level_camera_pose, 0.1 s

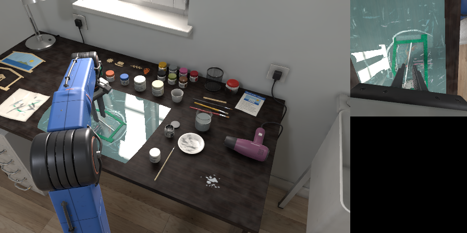R -299 844 788, 1 100 0, -64 0 -77, 26. Camera 881, 2 73 69, 100 -3 0
R425711447501600500436500423026

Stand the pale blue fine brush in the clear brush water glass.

R425712448501600500436500423023
